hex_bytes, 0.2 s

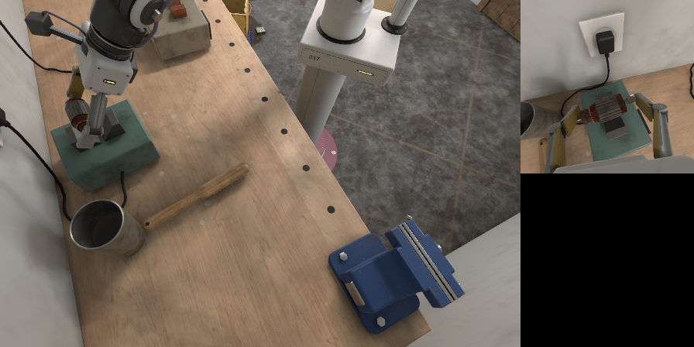R -334 451 329, -60 76 -23, -40 -4 92, 114. Camera 608, 4 90 43, 100 -5 0

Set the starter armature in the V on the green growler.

7D480582E800800800474
